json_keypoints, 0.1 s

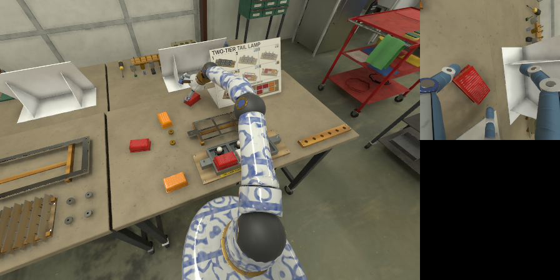R 845 24 934, 60 32 -74, 76 -52 39, 117, tips 0 -66 147, 58 33 147, -58 33 147. Base. Camera 12 131 1547, 59 -16 -79, -26 -97 0
{"arm": {"points": [773.4, -14.5, 1022.1, 792.9, 59.2, 906.8, 897.0, -12.1, 960.4], "thumb": [0.0, -66.4, 146.9], "index": [57.6, 33.4, 146.8], "middle": [-57.6, 33.3, 146.8]}, "base": [0.0, 0.0, 0.000]}

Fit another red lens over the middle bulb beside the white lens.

{"arm": {"points": [774.9, -14.1, 1018.1, 795.0, 59.4, 902.7, 899.0, -12.2, 957.0], "thumb": [0.0, -66.6, 146.8], "index": [58.0, 33.3, 146.7], "middle": [-57.9, 33.4, 146.8]}}
